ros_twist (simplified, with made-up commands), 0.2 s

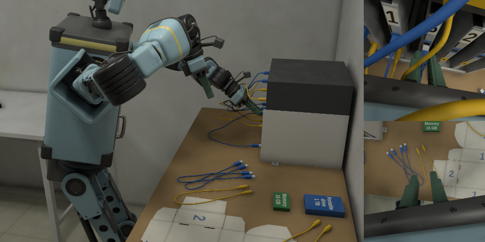R 375 -299 1217, 38 -1 -92, -1 -100 1, 22. L 626 93 993, 74 -23 -63, -30 -95 0, 13. Base. Camera 222 -1498 1632, 5 92 -39, 100 -6 -2

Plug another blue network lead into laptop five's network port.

right_twist: {linear: {x: 0.000, y: 0.000, z: 0.000}, angular: {x: 0.00, y: 0.00, z: 0.00}}
right_gripper: {position: 0.022}
left_twist: {linear: {x: 0.040, y: -0.013, z: 0.001}, angular: {x: 0.00, y: 0.00, z: 0.00}}
left_gripper: {position: 0.000}
cmd_vel: {linear: {x: 0.000, y: 0.000}, angular: {z: 0.00}}
